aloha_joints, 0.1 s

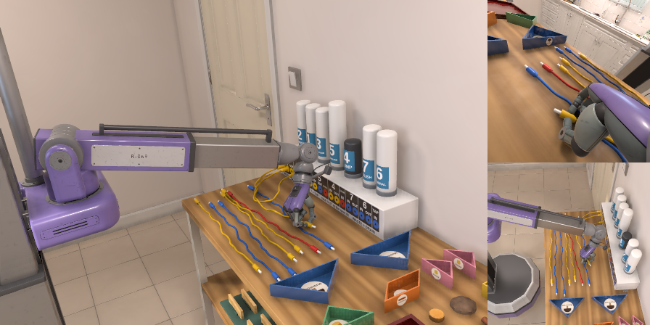R joints 12 77 243 -27 -99 158, 675 -237 -1, 18 -23 -96, -95 -30 -10, 0, tips 18 36 105, 19 57 103, 7 32 73, -8 28 67, -17 30 58. Torso joints 707. Base. Camera -2 -1341 767, 37 85 -38, 89 -44 -11
[0.205, 1.350, 0.243, -0.467, -1.728, 2.755, 0.00, 0.018, 0.036, 0.105, 0.019, 0.057, 0.103, 0.007, 0.032, 0.073, -0.008, 0.028, 0.067, -0.017, 0.030, 0.058, 0.707, 0.000, 0.000, 0.000]

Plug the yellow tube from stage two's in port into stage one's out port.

[0.202, 1.375, 0.239, -0.470, -1.749, 2.742, 0.00, 0.020, 0.054, 0.092, 0.022, 0.043, 0.094, 0.007, 0.032, 0.070, -0.008, 0.028, 0.065, -0.016, 0.031, 0.057, 0.707, 0.000, 0.000, 0.000]
